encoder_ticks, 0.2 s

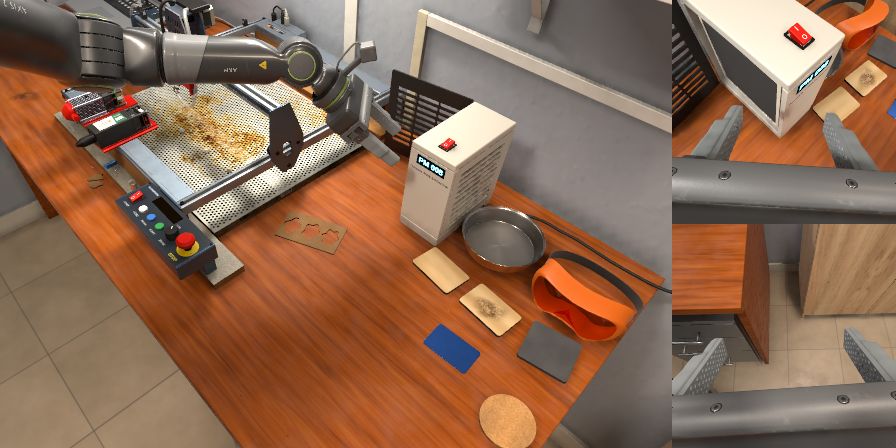R joints 3 24 102 55 -67 134, 516 -249 177, 52 51 -68, 73 -68 5, 110. L joints 5 51 74 -110 38 -26, 563 565 190, 75 -6 -66, -9 -100 -1, 75. Torso joints 836. Camera 477 -111 704, -1 68 -73, 100 3 2
2083,2321,3207,2670,1288,3578,110,2103,2628,2893,798,2485,1751,75,836

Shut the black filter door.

2085,2325,3215,2671,1282,3587,110,2096,2660,2934,791,2501,1802,75,811
